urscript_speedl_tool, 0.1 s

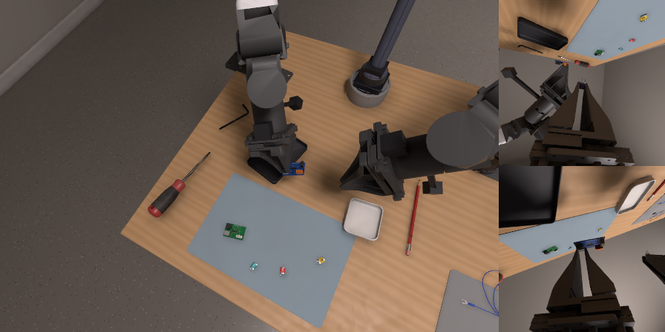R 25 528 255, 12 71 -70, 94 -30 -15, 11. L 128 472 191, -82 56 11, -19 -9 -98, 10. Camera 625, -8 89 44, 100 9 0

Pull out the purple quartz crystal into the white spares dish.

speedl(in_tool([0.103, -0.064, -0.079, 0.22, 0.17, -0.50]), a=5) # right
rq_move(253) # right
speedl(in_tool([0.182, 0.031, -0.066, -0.35, 0.44, -0.47]), a=5) # left
rq_move(235) # left
